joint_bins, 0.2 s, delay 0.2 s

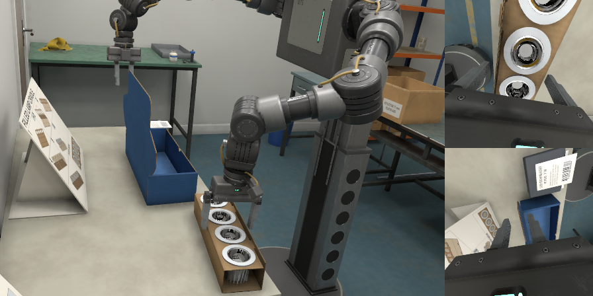R joints 99 19 -128 56 -56 34 -136, 670 -266 246, 0 17 -99, -100 0 0, 34. L joints 62 47 -85 78 -68 -16 20, 523 407 69, 5 0 -100, 99 -12 5, 110. Torso joints 875. Base. Camera 922 1206 633, -38 -84 -38, -92 37 11

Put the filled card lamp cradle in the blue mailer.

128 128 128 127 128 128 128 79 128 128 128 127 128 128 127 255 128 128 128 128
